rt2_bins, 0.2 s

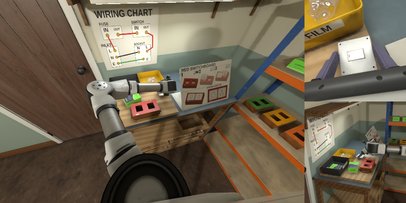R 838 -165 62, 67 1 -74, 1 -100 0, 74. Base. Camera 249 -9 600, 67 -8 -74, -12 -99 0

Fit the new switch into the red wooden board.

0 127 128 133 128 128 128 103 128 128 128
